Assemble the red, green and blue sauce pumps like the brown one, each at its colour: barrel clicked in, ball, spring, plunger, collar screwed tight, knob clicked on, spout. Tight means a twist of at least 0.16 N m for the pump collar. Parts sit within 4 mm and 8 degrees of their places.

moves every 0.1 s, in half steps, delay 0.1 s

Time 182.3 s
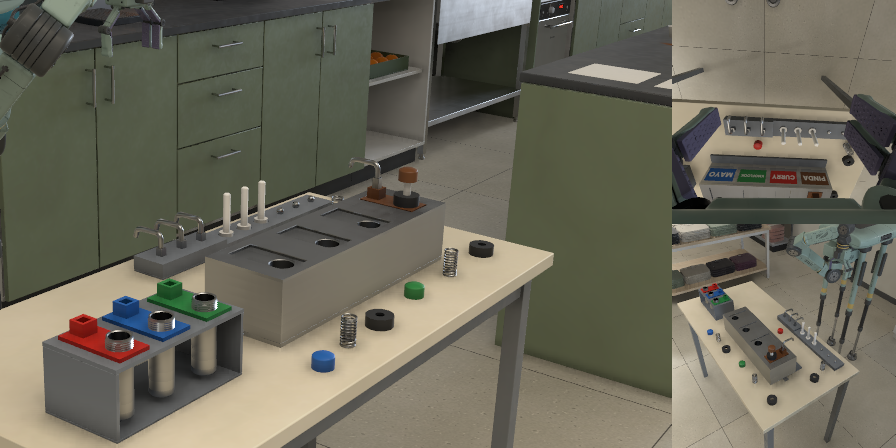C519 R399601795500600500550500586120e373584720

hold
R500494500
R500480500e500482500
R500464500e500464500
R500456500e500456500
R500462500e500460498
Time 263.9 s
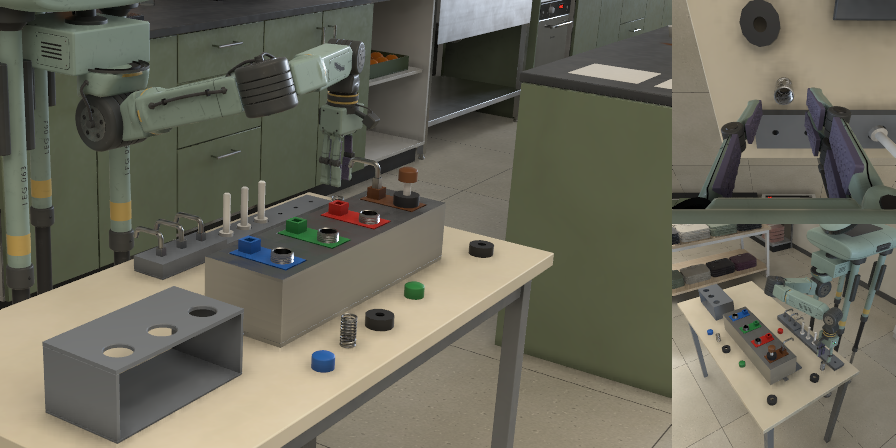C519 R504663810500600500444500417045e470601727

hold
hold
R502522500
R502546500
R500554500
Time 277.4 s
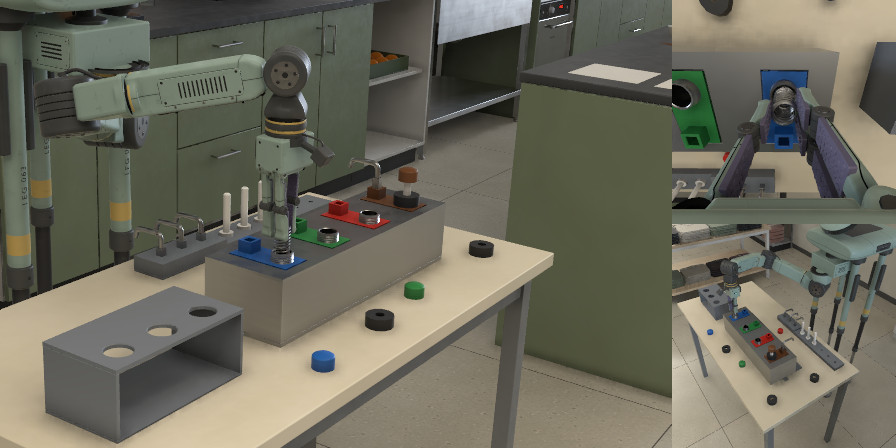C519 R481643670500600500445500417024e394603684

R500512500
R500524500
R500530500
R500528500500500500512
R500516500
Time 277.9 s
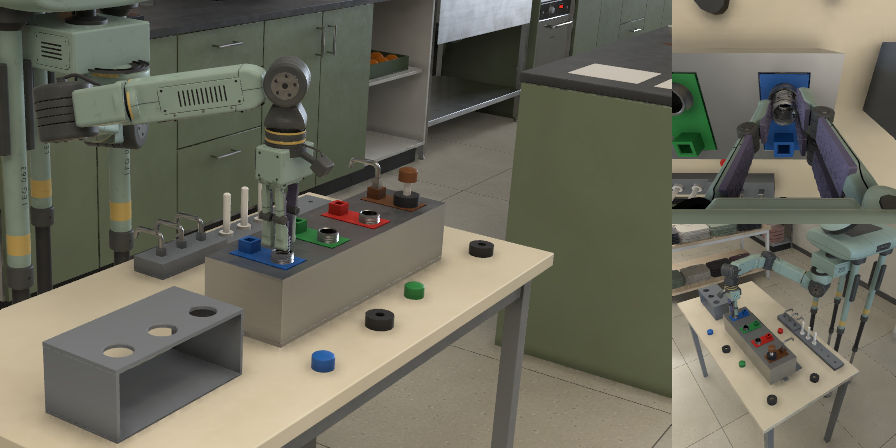C519 R481648670500600500445500417024e393605683

R500504500
hold
hold
hold
R500480500
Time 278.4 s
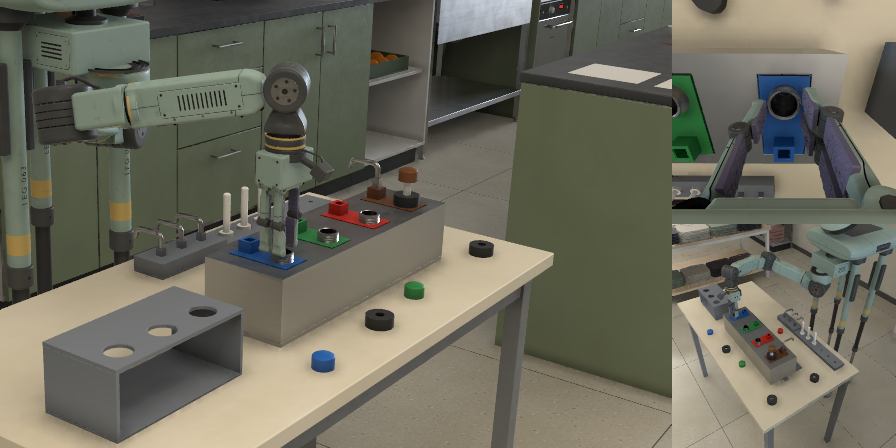C519 R481649670500600500445500417037e393606683

R500458500
R500434500
R500424500
R500432502
R500454500
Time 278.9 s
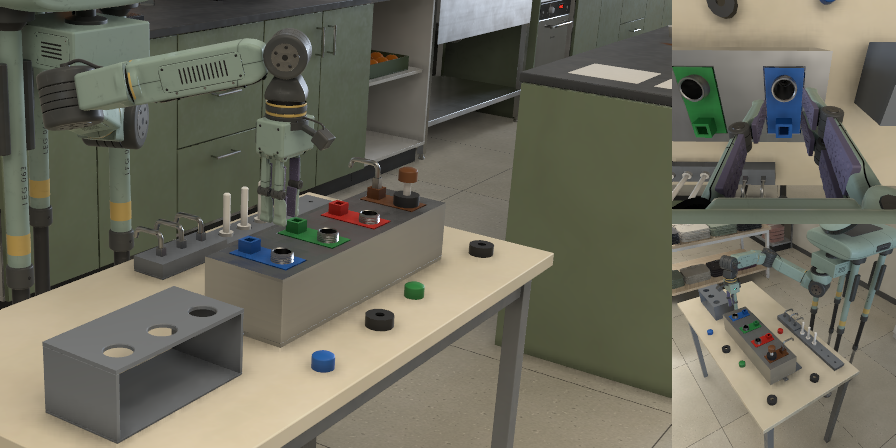C519 R481635670500600500445500417036e395600685

R500476500
hold
R500500500
hold
B499499500
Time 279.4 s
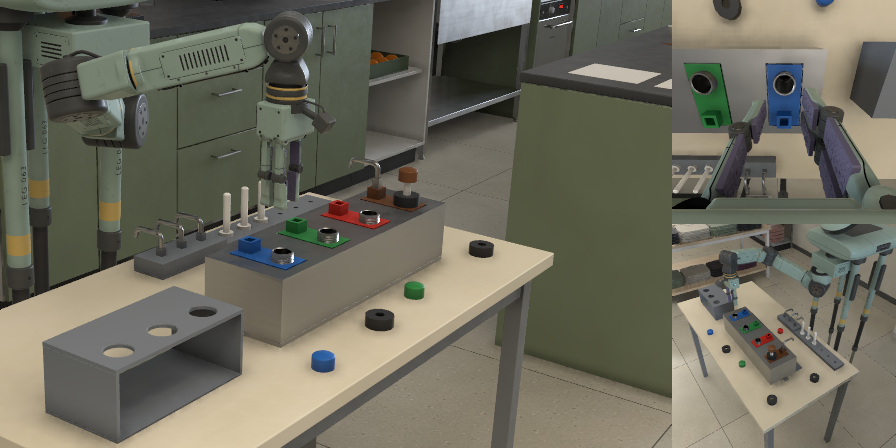C519 R481630670500600500445500417036e396597686

B495494500
B487485500
B478476500
B472470500
B470468500
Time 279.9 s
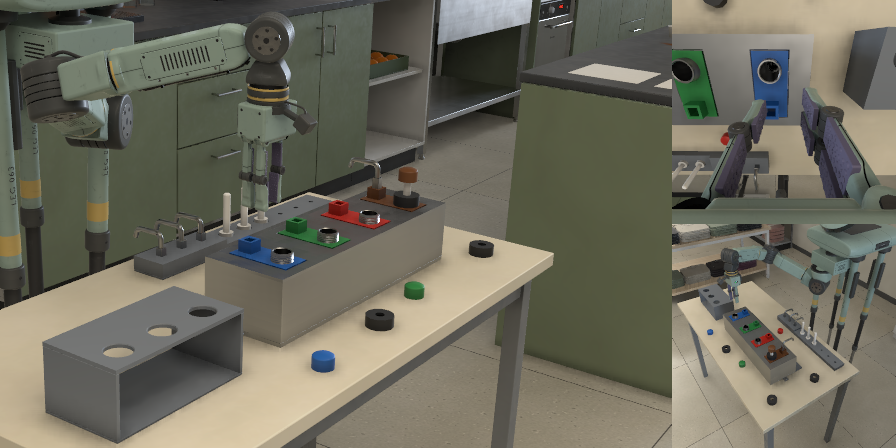C519 R471630668500600500445500417037e389597684

B473471500
B479478500
B489488500
hold
hold
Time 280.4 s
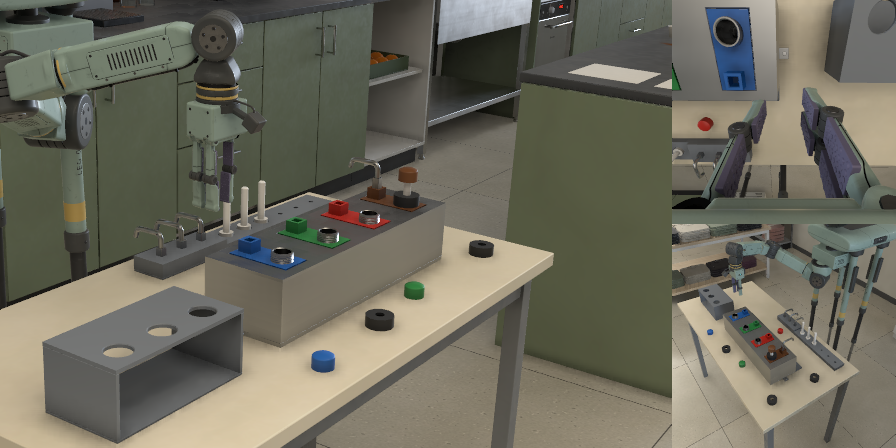C519 R455630664500600500445500417037e371597680

hold
hold
hold
hold
R501492520
